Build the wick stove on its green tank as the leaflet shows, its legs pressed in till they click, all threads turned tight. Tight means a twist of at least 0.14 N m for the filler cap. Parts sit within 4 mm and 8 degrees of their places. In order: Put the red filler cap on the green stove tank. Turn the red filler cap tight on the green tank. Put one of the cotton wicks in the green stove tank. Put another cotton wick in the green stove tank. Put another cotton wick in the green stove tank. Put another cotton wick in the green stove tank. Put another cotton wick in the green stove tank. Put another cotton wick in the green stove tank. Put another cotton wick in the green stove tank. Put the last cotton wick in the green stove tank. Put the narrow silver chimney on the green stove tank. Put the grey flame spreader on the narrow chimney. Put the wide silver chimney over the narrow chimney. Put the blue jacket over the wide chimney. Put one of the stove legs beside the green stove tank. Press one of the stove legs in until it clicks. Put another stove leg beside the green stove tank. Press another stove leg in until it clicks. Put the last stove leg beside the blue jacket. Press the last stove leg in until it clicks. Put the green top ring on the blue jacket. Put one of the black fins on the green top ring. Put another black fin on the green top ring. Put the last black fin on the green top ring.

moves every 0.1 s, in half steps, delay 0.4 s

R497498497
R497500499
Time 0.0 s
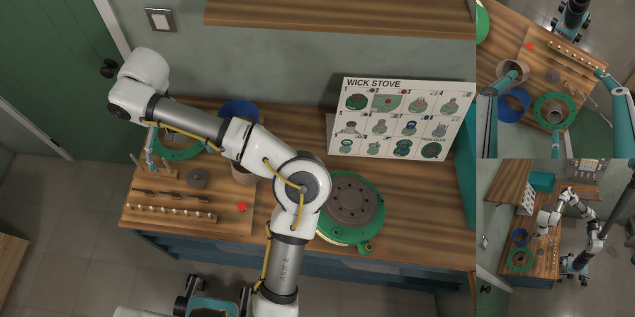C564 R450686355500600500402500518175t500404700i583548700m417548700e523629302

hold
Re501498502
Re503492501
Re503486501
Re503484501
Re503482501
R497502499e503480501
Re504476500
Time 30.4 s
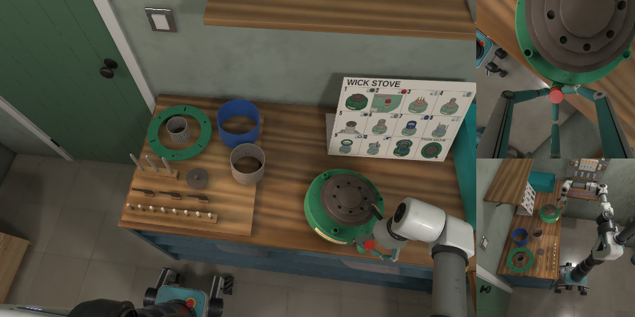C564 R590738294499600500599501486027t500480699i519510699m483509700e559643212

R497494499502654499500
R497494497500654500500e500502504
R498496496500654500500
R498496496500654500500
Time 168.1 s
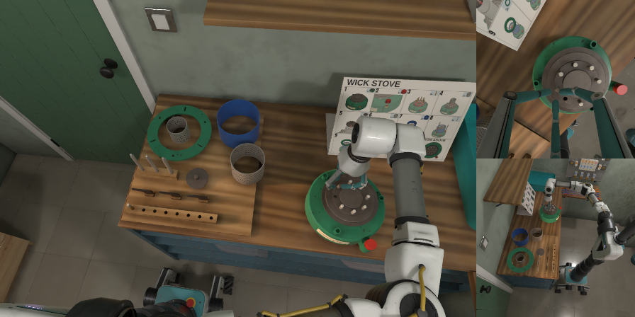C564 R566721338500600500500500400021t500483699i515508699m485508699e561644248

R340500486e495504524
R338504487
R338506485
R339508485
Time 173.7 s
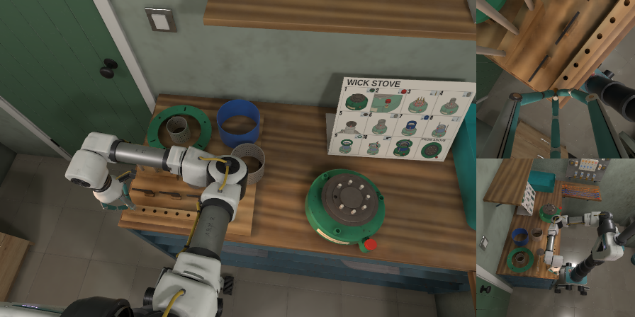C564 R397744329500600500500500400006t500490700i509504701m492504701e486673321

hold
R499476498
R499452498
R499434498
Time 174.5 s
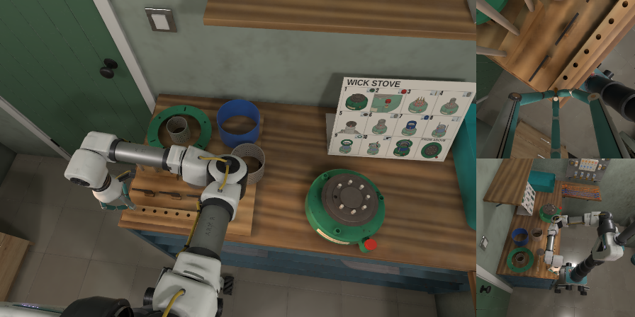C564 R398740329500600500500500400006t500491699i509505699m492505700e486670322

R597450500500492500500
R621454500499490498500
R637458502499490498500
R645464501499488498500
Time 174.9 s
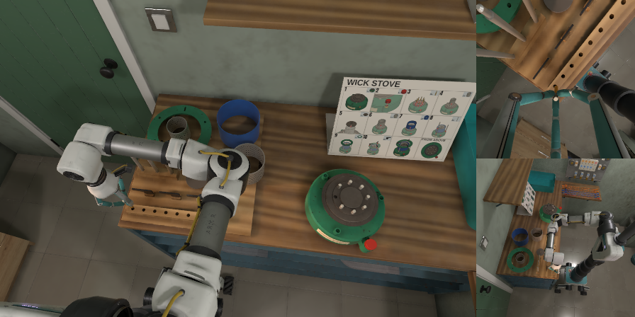C564 R400731329500600500501500400006t500491699i509505699m492505700e490666323

R649468501499488498500
R649470501500488500500
R649474501499488498500
R650474503499490498500
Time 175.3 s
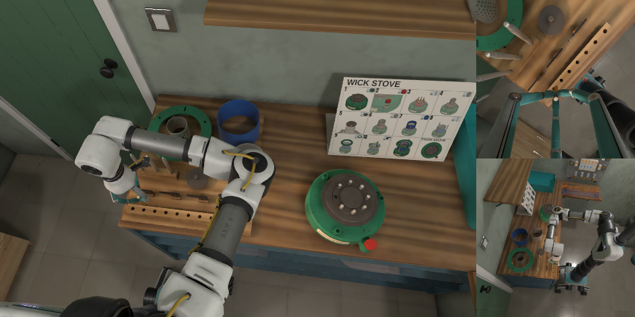C564 R419724330500600500506500400006t500491699i509505699m492505700e509661317

R649476501499490498500
R652478502499490498500
R651480500500488500500
R651482500500488500500
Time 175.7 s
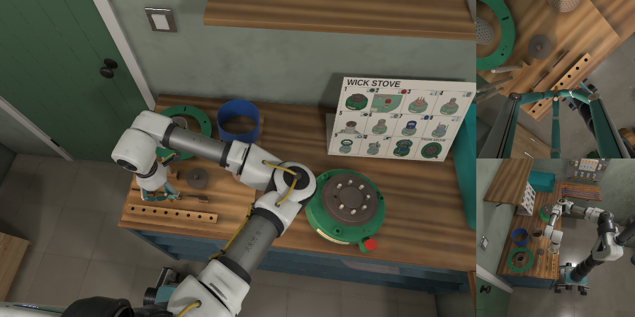C564 R442720330500600500512500401006t500491699i509505699m492505700e529657304

R651482500499488498500
R652482502499488498500
R652484502501490497500
R652486502501490497500
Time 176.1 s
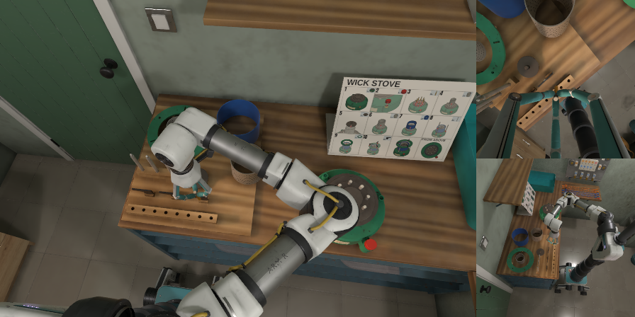C564 R465717330499600500518500402006t500491699i509505699m492505700e545653287

R652486502501490497500
R652486502499488498500
R652486502500488500500
R654486501500488500500
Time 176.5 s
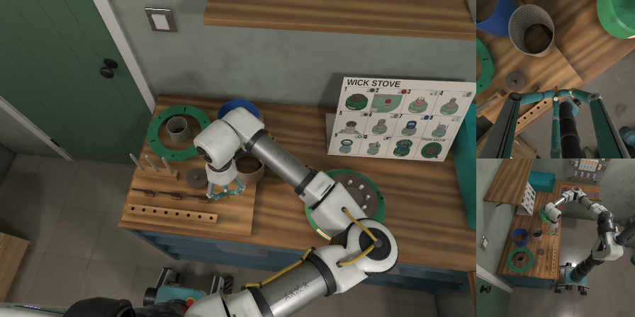C564 R488715330500600500524500403006t500491699i509505699m492505700e555649269

R654486501502490499500
R654486501502490499500
R652488502501490497500
R652486502501488497500
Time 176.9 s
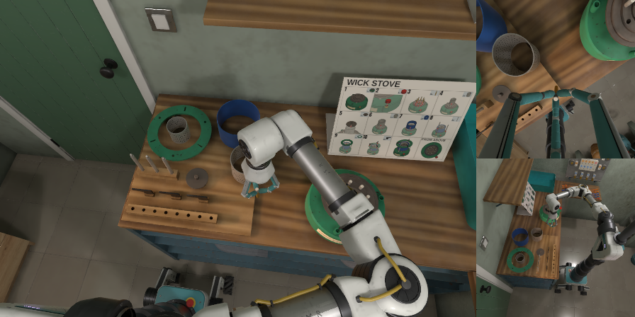C564 R512713330500600499529499404006t500491699i509505699m492505700e560645254

R652486502501488497500
R647486500499488498500
R638488499499490498500
R616490500500492500500
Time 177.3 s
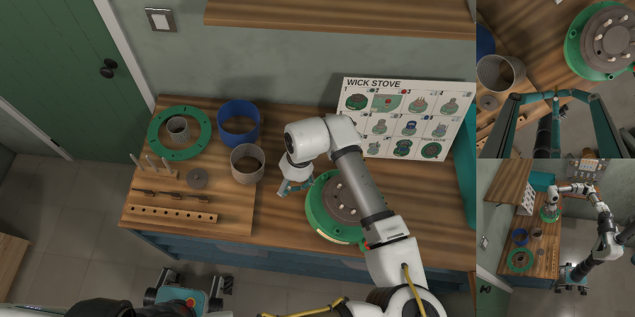C564 R535712331500600500535500406006t500491699i509505699m492505700e561642245

R592492500502494499500
R557500501
R530508498
R510512498
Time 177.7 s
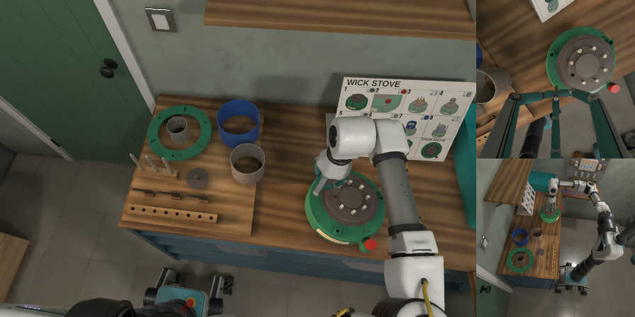C564 R558710331500600499540500408006t500491699i509505699m492505700e562641242

R501512497
hold
hold
hold
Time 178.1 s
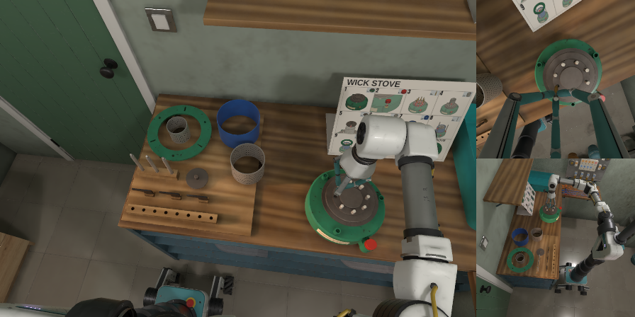C564 R568711331500600500542500409006t500491699i509505699m492505700e562641241

hold
hold
hold
hold
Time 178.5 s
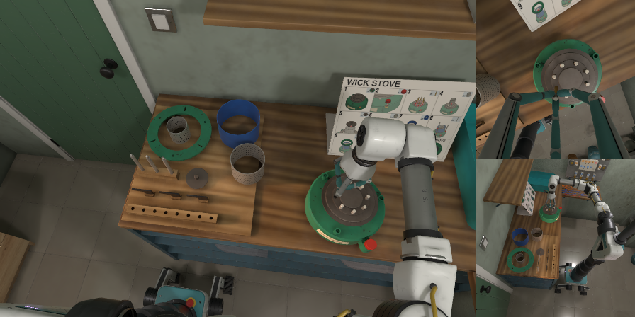C564 R568712331500600500542500409006t500491699i509505699m492505700e562642241

hold
R495496498
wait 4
R495504494
R493510490
R492518488
R494520492
R496522495500498500500
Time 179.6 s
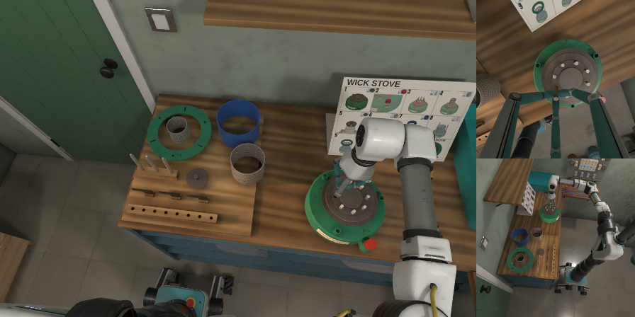C564 R568712331500600500542500409006t500491699i509505699m492505700e562642241

R497524499
R499534498
R499542498
R502546499
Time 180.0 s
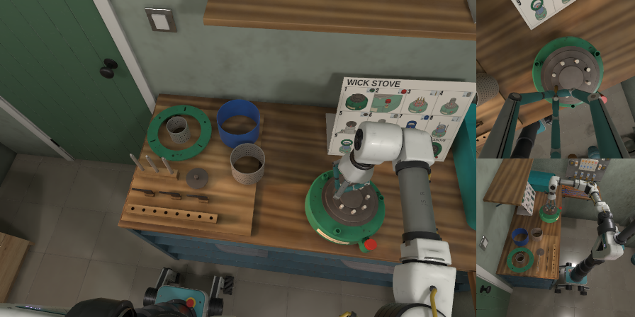C564 R567715330500600500542500409006t500491699i509505699m492505700e562642240

R502546499e501502506
R500534500
hold
hold
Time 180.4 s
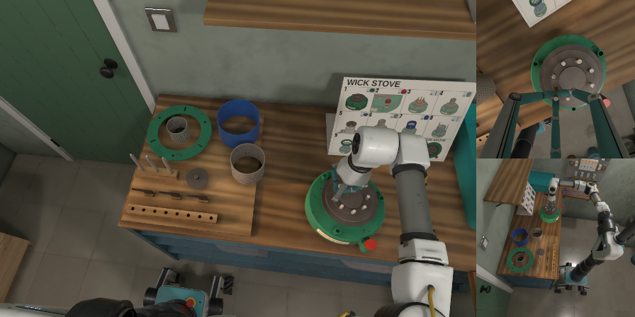C564 R567721330500600500543500410006t500491699i509505699m492505700e562643240

hold
hold
hold
Rt500500501i499500500m500499500
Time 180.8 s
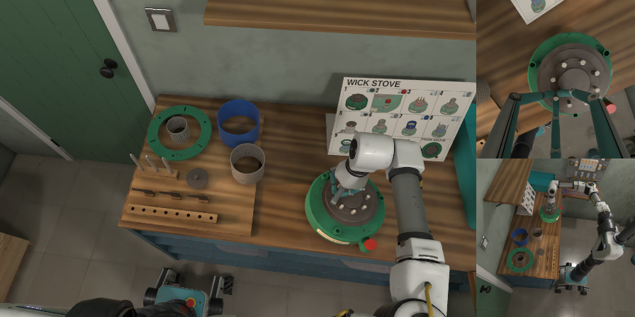C564 R568726330500600500543500410006t500491699i509505699m492505700e562643241

Rt500500501m501500500
Rt500500499i501500500m500501500
R497494497t500499499i501500500m500501500
R497486497t500498499i501501499m499501499
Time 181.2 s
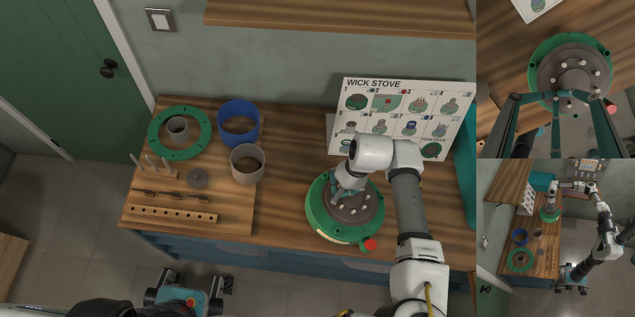C564 R568726330500600500543500410006t500491699i509505699m492505700e562643241

R497474497t500497500i502501499m498501499
R497468499t500494500i505503500m495503500
R497468499i504502500m495503500
R497476499t500496500m496502500
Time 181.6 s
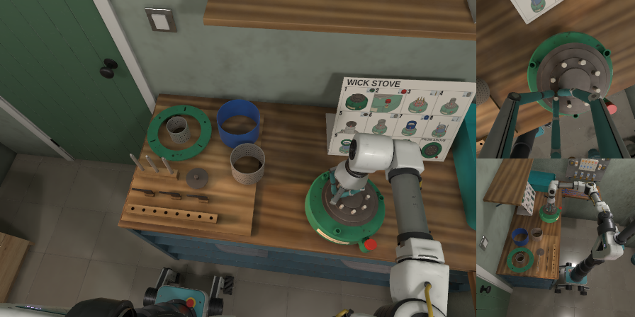C564 R568726330500600500543500410010t500489699i510505699m491506700e562643241

Ri501501500
hold
hold
hold
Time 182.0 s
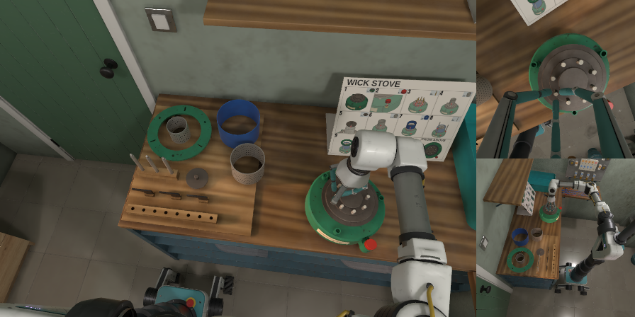C564 R568722330500600500543500410021t500483699i514508699m486509699e562642241

hold
hold
R477486508t500496500i503502500m497501500
R456474520t500491500i508505500m492504500
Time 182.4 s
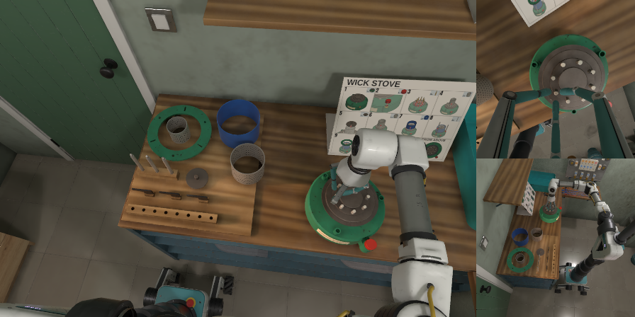C564 R568721330500600500543500410022t500483699i515508699m485509699e562642241

R425466538500498500500t500486500i513507500m488507500
R400464551500496500500t500484500i515508500m485508500
R381472562t500483500i515509500m485509500
R370478567500496500500t500483500i515509500m485509500
R367488569500496500500t500483500i515509500m485509500
R365496570500494500500t500483500i516509500m484509500
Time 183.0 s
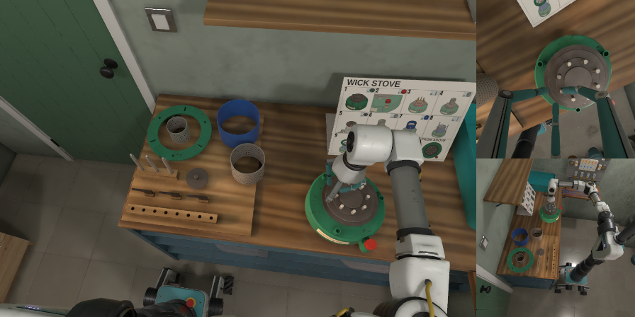C564 R562718333500600500543500410045t500471699i525514699m475514699e561642245

R366504572500494500500t500484500i514508500m486508500
R364508572500494500500
R363510571e456516603
R365510570500496500500m498501500
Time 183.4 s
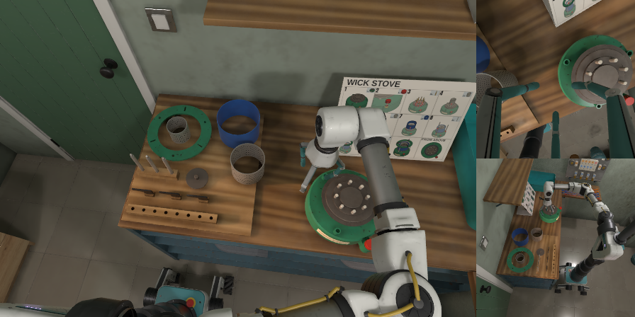C564 R543715344500600500545500411089t500449699i544525699m456525700e559645258

R365510570500496500500
R365510570500494500500
R362510569
R362510569502494499500
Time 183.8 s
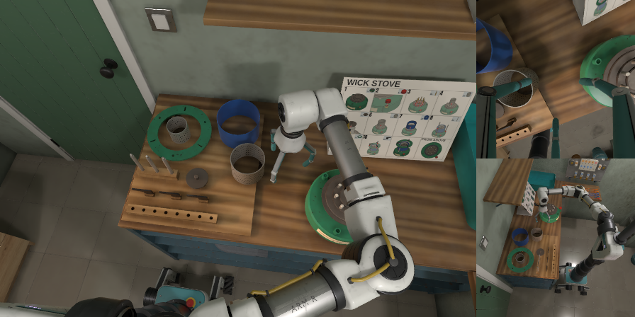C564 R523717355500600500548500412115t500436699i555532699m445532700e552648274

R362508569
R362508569503496501500
R364506568503496501500
R363508566501494502500
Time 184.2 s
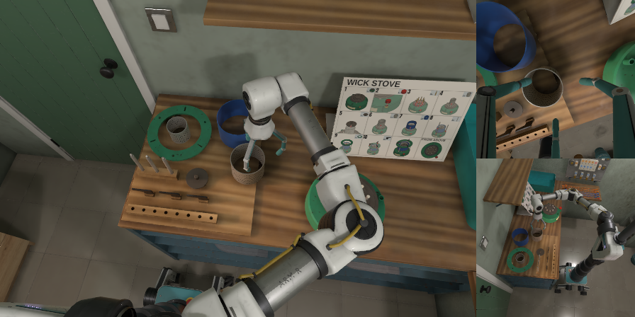C564 R503719367500600499550499413115t500436699i555532699m444532700e542650291

R363508566
R363510566500494500500
R363512566502496499500
R363516566502496499500
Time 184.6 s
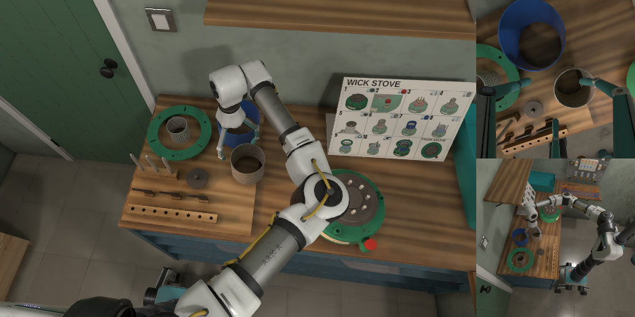C564 R483721378500600500552500414115t500436699i555532699m444532700e529652305

R365524565502496499500
R367532564502494499500
R374540561
R383544557
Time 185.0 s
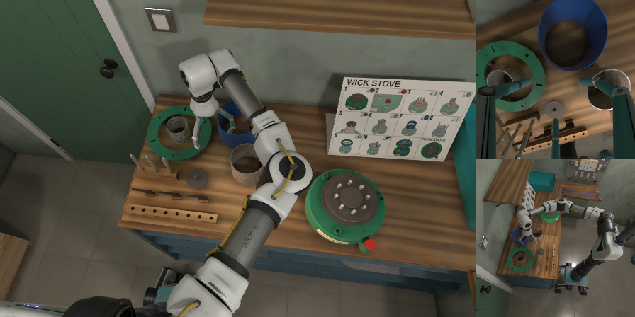C564 R463723389500600499554499416115t500436699i555532699m444532700e511653318

R404540545503496501500
R428534535
R454522521
R474512511
